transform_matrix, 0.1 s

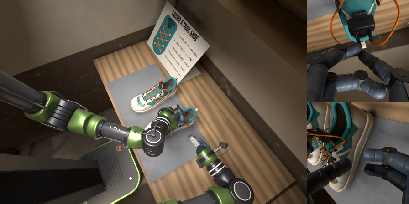R 581 -122 151, 22 67 -71, 42 -72 -56, 15, tips 0 -16 130, 12 15 131, -12 15 130. L 578 -10 184, 74 -2 -67, 25 93 25, 0, tips 0 9 145, 12 -4 144, -12 22 98. Base. Camera 361 -136 800, 19 37 -91, 89 -45 0
right matrix: 0.881 0.419 0.218 0.581 0.175 -0.718 0.673 -0.122 0.439 -0.555 -0.706 0.151; gripper: 0.015; thumb: 0.000 -0.016 0.130; index: 0.012 0.015 0.131; middle: -0.012 0.015 0.130
left matrix: -0.622 0.251 0.742 0.578 0.355 0.935 -0.019 -0.010 -0.698 0.252 -0.670 0.184; gripper: 0.000; thumb: 0.000 0.009 0.145; index: 0.012 -0.004 0.144; middle: -0.012 0.022 0.098
base: 0.000 0.000 0.000

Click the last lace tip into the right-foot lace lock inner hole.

right matrix: 0.881 0.419 0.218 0.582 0.175 -0.718 0.673 -0.122 0.439 -0.555 -0.706 0.151; thumb: 0.000 -0.016 0.129; index: 0.012 0.015 0.130; middle: -0.012 0.016 0.130
left matrix: -0.557 0.213 0.803 0.578 0.427 0.902 0.057 -0.012 -0.712 0.375 -0.593 0.182; thumb: 0.000 0.008 0.145; index: 0.012 -0.005 0.145; middle: -0.012 0.021 0.098
